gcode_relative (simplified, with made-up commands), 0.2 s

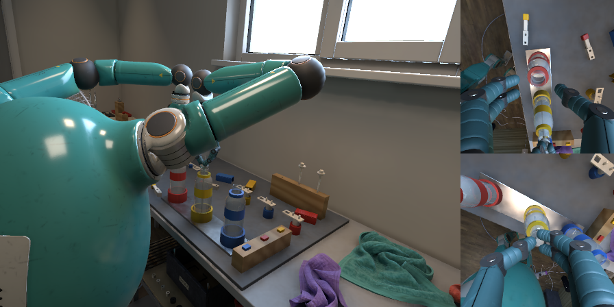R 283 -265 222, -2 -6 -100, -25 -97 6, 1, tips 0 -10 145, 12 7 146, -12 9 146. L 388 -156 230, -1 2 -100, 61 -79 -2, 51, tips 0 34 145, 12 -33 147, -12 -33 146. Base. Camera -514 -393 510, 95 6 -31, 9 -99 8

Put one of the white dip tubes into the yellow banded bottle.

T1 G91 G1 X0.2 Y-1.0 Z-5.6 A0.0 B0.0 C0.0 S0.0
T2 G91 G1 X0.0 Y0.0 Z0.0 A0.0 B0.0 C0.0 S50.7
